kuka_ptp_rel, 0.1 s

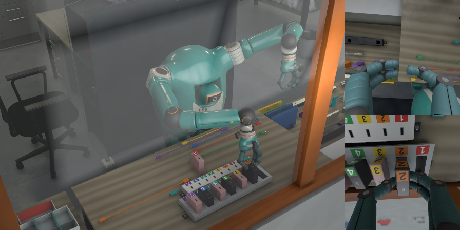R joints 91 42 -58 73 78 -93 -42, 603 -135 107, 15 3 -99, 0 100 3, 21, tips 0 -19 145, 12 20 146, -12 20 146. L joints 113 91 -74 119 -70 93 -36, 400 283 245, 15 0 -99, 0 -100 0, 14, tips 0 16 130, 12 -15 131, -12 -15 131. Torso joints 467. Base. Camera 1533 -1071 1233, -71 43 -55, 54 84 -4

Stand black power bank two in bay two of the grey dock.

R: PTP_REL {A1 -0.73, A2 -0.13, A3 -0.20, A4 0.08, A5 -0.45, A6 0.69, A7 0.00}
R: GRIP(6.9)
